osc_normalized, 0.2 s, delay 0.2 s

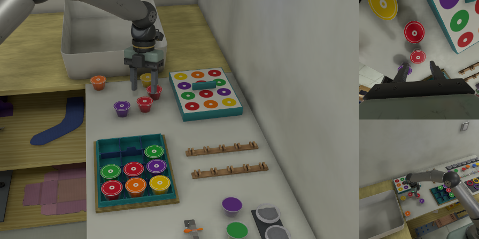R 564 262 81, -5 -22 -97, 84 -53 8, 56. Camera 471 -909 843, 14 79 -60, 99 -17 1

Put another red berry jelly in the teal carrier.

[0.004, -0.001, -0.049, 0.149, -0.046, -0.133, -0.02]
